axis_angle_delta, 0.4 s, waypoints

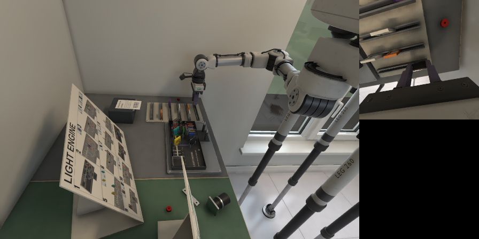R 522 -409 848, 0 0 -100, -1 -100 0, 35. Base. Camera 751 476 1389, -14 -79 -60, -99 10 10

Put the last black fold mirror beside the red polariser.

position: 0.1 0.3 4.8; gripper: 2.5
base: 0.0 0.0 0.0
